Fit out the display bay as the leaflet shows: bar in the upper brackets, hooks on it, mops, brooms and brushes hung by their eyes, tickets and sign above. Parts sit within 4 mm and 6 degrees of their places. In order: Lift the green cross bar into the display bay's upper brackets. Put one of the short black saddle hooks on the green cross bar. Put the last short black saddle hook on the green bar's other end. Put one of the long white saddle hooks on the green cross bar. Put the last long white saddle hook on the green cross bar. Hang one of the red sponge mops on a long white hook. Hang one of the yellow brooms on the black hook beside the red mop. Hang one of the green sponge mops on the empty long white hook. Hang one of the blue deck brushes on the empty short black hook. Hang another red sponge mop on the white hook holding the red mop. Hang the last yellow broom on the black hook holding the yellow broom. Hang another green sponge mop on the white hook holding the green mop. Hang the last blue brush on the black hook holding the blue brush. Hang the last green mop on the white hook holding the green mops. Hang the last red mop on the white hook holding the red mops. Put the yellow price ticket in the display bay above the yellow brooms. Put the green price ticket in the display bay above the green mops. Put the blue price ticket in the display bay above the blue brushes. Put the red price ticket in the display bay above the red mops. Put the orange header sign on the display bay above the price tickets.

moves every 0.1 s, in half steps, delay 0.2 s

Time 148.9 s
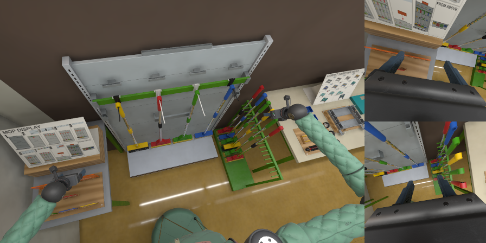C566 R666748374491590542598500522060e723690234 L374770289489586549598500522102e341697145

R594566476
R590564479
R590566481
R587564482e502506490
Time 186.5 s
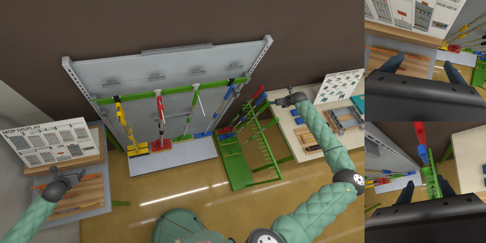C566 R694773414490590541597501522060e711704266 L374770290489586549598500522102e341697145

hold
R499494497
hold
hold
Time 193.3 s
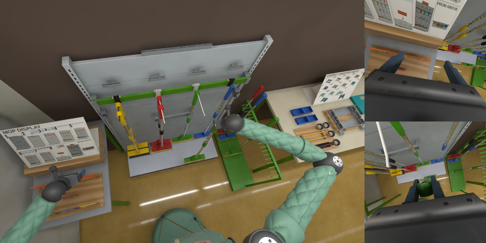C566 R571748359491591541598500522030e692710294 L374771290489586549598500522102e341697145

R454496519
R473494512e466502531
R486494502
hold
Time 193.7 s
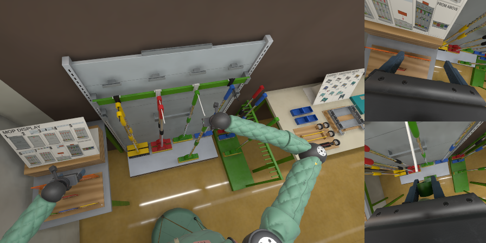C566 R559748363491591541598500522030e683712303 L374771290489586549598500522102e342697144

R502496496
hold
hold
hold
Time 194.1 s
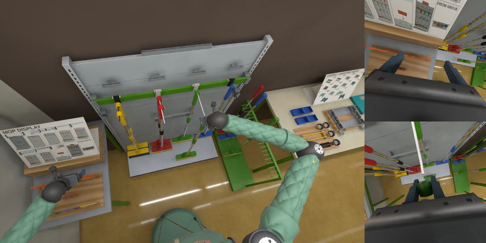C566 R557748364491591541598500522030e682712303 L374770289489586549598500522102e342697144

hold
R503496499
R506498501
hold
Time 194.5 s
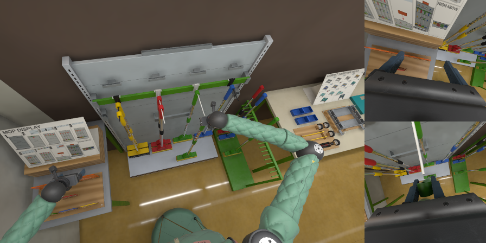C566 R557748364491591541598500522030e682712304 L374771289489586549598500522102e342697144

hold
hold
hold
hold
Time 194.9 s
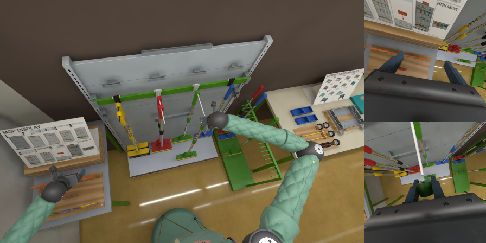C566 R558748364491591541598500522030e683712303 L374770289489586549598500522102e342697144

hold
R502496505
R500496515
R497496525503500499500
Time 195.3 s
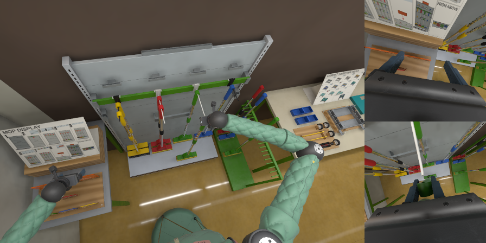C566 R557748364491591541598500522030e683712303 L374771289489586549598500522102e342697144

R497496531
R496498533
R494498532
R493498541501500503500
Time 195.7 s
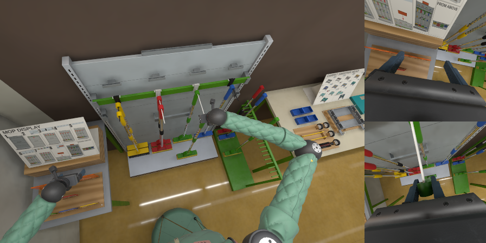C566 R556749370491591542597499522030e680713306 L374771289489586549598500522102e342697144

R490498551
R488498560e461506528
R485498572e454502534
R484496574e451500535
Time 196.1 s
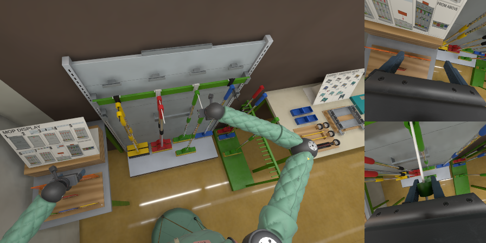C566 R555749378490590542597500522030e677714308 L374771289489586549598500522102e342697144

R485494568
R490494551
R496498529
R501500512
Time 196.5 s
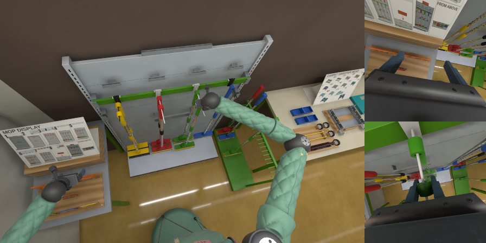C566 R551750395491590542598500522030e668714315 L374771290489586549598500522102e342697144

R504500502
hold
hold
hold
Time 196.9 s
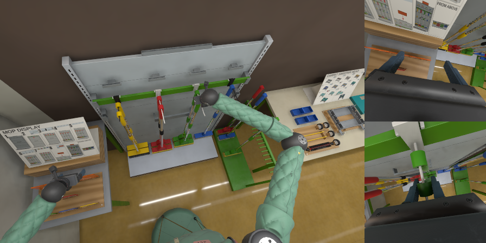C566 R550750398490590542598500522030e667714315 L374770289489586549598500522102e342697144

hold
hold
R503500499500500500530
hold
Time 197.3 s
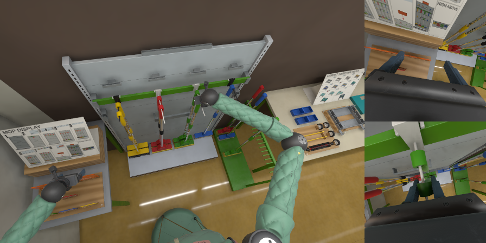C566 R550750398490590542598500522030e667714315 L374771289489586549598500522102e342697144

hold
hold
R503498499
hold
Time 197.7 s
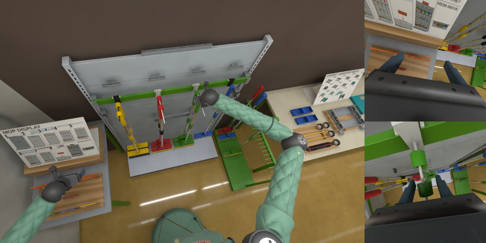C566 R550751398491590542598500522060e667714315 L374771289489586549598500522102e341697144

R503494497
R504482491
R507464484
R514440473
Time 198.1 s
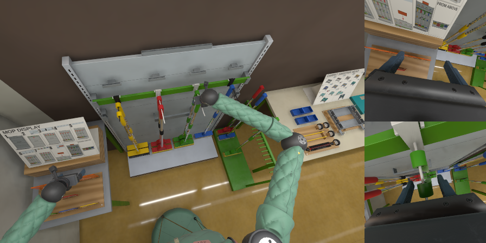C566 R550751398491590542598500522060e667714315 L374771289489586549598500522102e342697144

R527428470
R547438479e526474485
R568456495e534476478
R592476511e549486465
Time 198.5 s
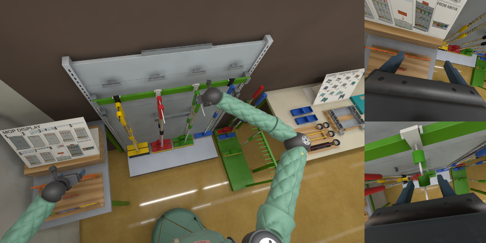C566 R554738393490590542597500522060e672709313 L374771289489586549598500522102e342697144

R605488521e551492459
R611496526e553494456
R609496525
R611494526
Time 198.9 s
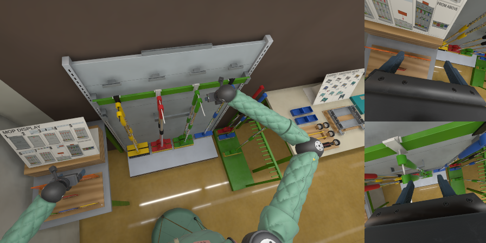C566 R572734395490590542597500522060e684706303 L374770289489586549598500522102e341697144

R610494523
R610494523
R608496524
R609494525e527490468
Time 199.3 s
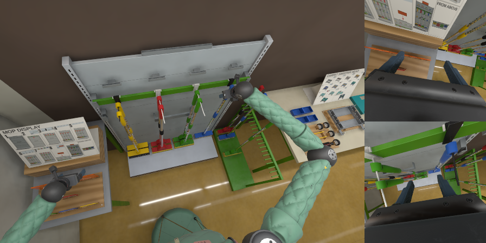C566 R592734400490590542597500522060e692705295 L374770289489586549598500522102e342697144

R611496526e528486467
R609494525
R608496524
R610502523
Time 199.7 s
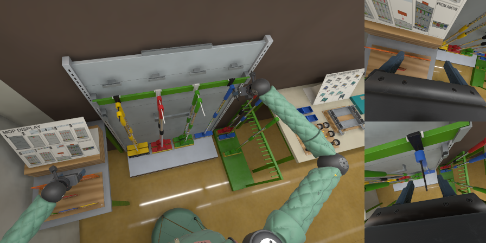C566 R618733406490590542597500522060e701702283 L374770289489586549598500522102e341697144

R609508525
R602516526
R600524525
R600532525
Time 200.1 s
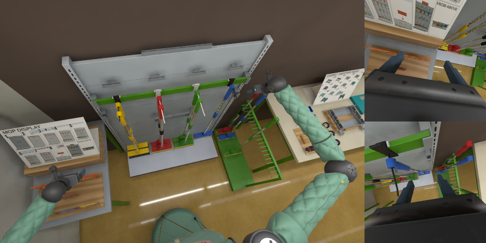C566 R640735411490590542597500522060e706702277 L374770289489586549598500522102e341697144

R596540526e502504496
R593550527e498502505
R587554526e494510508
R583556524
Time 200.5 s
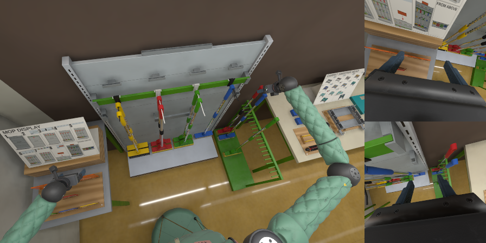C566 R659741416490590542597500522060e707702274 L374770290489586549598500522102e341697145

R585564525
R578568531
R566572534
R549574537
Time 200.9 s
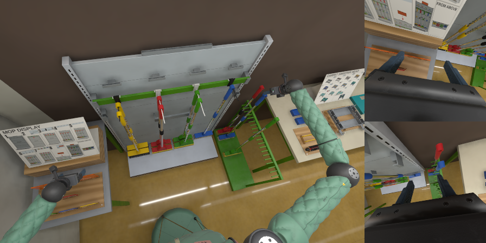C566 R677754422490590542597500522060e707704274 L374770290489586549598500522102e341697145

R534574537
R518560532
R508540521499502497500
R502516510e477510527
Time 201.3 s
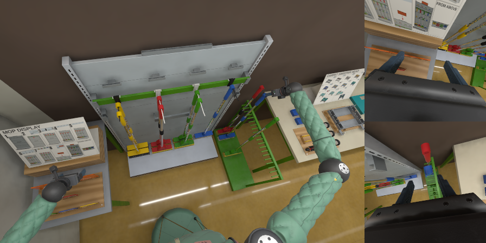C566 R689771430490590542597501522060e702710280 L374770290489586549598500522102e341697145

R499504502e484502521
hold
R497496497
hold
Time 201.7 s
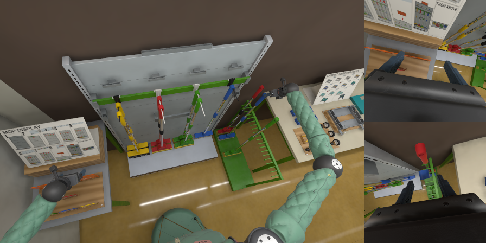C566 R691777433491591541598500522060e700712284 L374770290489586549598500522102e342697144

hold
hold
hold
R498494495
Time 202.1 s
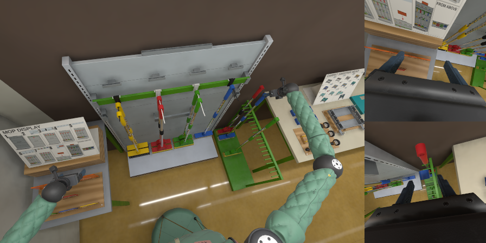C566 R691777433491591541598500522060e699712284 L374770290489586549598500522102e341697144

R496492494
hold
hold
hold
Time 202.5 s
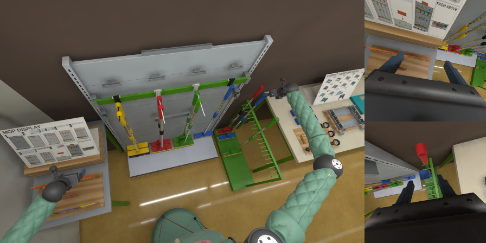C566 R690777433491591541598500522060e700712284 L374770290489586549598500522102e341697144

hold
hold
hold
R497508503
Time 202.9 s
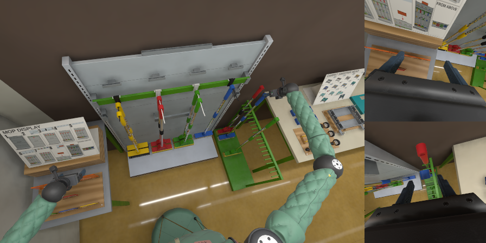C566 R690777433491591541598500522060e700712284 L374770290489586549598500522102e341697144

R495524511
R491548520
R492560527500500500500
R490556526
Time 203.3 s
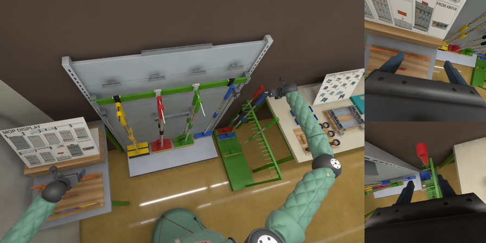C566 R690781435491591541598500522060e697715287 L374770289489586549598500522102e341697144

R494538517
R498518505
R497504501
hold
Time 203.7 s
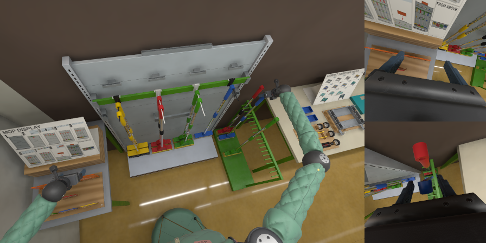C566 R689792440491591541598500522060e692719292 L374770290489586549598500522102e342697144

R499496497
hold
R499498497500500500460
R499496497500500500460
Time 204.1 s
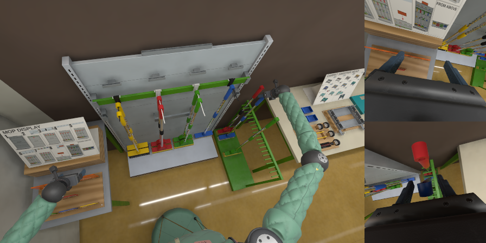C566 R689792440491591541598500522060e691720293 L374770289489586549598500522102e342697144

R499494497500500500460
R499494497500500500460
R499494497502500501466
hold
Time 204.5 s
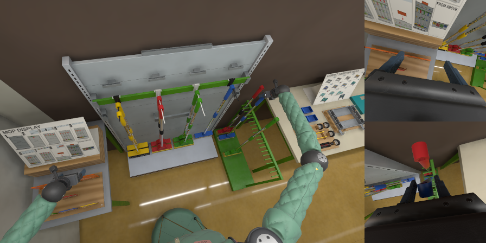C566 R688793441491591541598500522034e691720293 L374770290489586549598500522102e342697144

hold
hold
hold
R500486496500500500506
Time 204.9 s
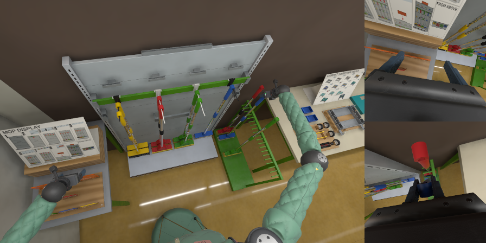C566 R689793441491591541598500522030e691720293 L374770290489586549598500522102e342697144

R498474495
R494454495
R487442494
R472444490
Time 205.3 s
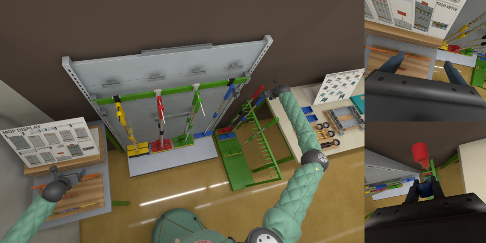C566 R689790440491591540598500522030e692718292 L374770290489586549598500522102e342697144

R454454486e501486503
R437462480e502486501
R431470478
R439478470
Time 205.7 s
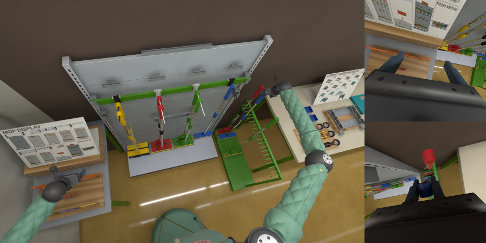C566 R682781439492591541598499522030e695714290 L374770289489586549598500522102e342697144

R459482460
R480486443
R492488431
R493482427
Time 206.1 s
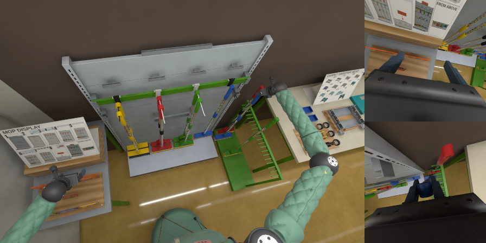C566 R671778434491591541598500522030e698713286 L374770290489586549598500522102e341697144

R486472433
R469458447
R456446456
R446434460
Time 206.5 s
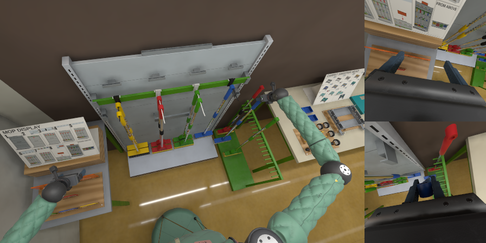C566 R669775420491591541598500522030e706709276 L375770289488586549598500522102e342697144

R443424457
R446428454
R449436448
R458454453
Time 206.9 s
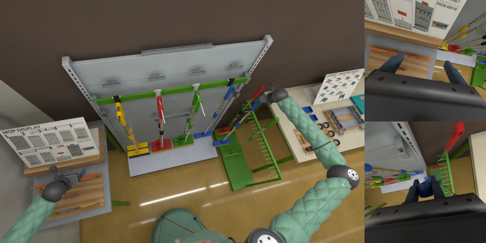C566 R657761411491591541598500522030e710704270 L374770290489586549598500522102e341697145

R463466461
R462476468
R458480470
R452476465e497496507
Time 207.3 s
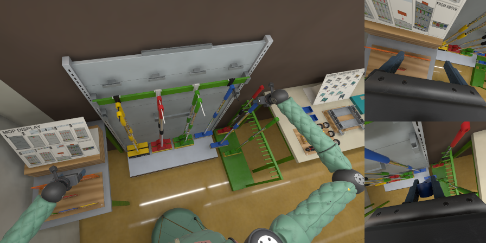C566 R649754403491591541598500522030e711703267 L374770289489586549598500522102e341697144

R442472459e497494507
R431472463e489502519
R420478468e481510533
R417486480e473514545
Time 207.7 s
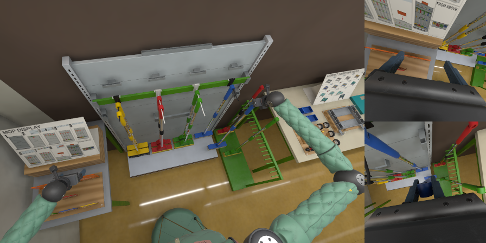C566 R638749396491591541598500522030e711701267 L374770290489586549598500522102e341697144

R416492491e472514547
R432494496
R448494494
R467494492
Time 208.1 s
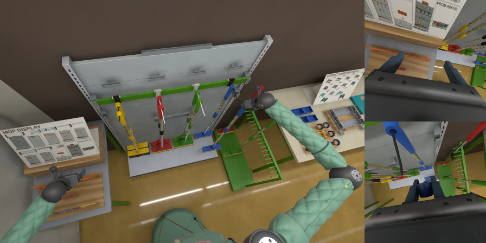C566 R621748393491591541598500522030e707703274 L374770290489586549598500522102e341697145

R479494493
R492494494
R497496497
R499496497
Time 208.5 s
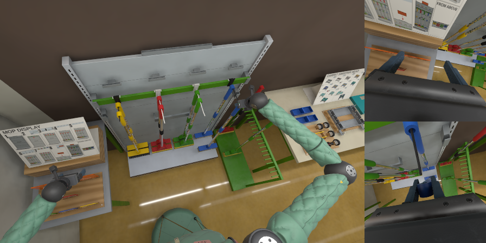C566 R614748392491591541598500522030e705704277 L374770290489586549598500522102e342697144

R499496497502500501500
hold
hold
hold
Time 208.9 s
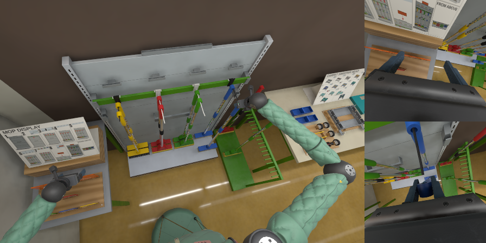C566 R613748392491590542598500522030e705704277 L374770290489586549598500522102e341697144

hold
R501496498
R503496499
hold
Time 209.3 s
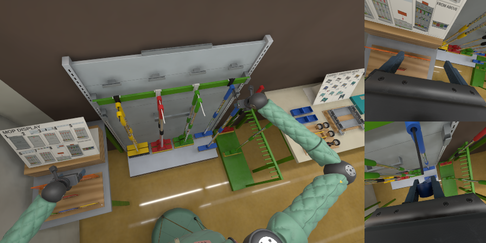C566 R613748392491591541598500522030e705704277 L374770289489586549598500522102e341697144

hold
hold
hold
hold
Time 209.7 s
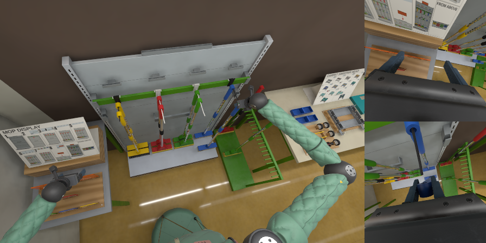C566 R614748392491591541598500522030e705704277 L374770290489586549598500522102e341697144

R498496504
R497496512
R495496520
R494496528502500501500
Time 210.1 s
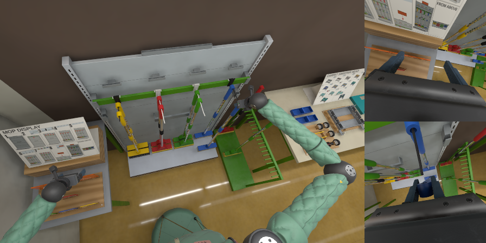C566 R614748393490591541598500522030e705704277 L374770289489586549598500522102e341697144

R491496529
R493496530
R492496533
R490498537
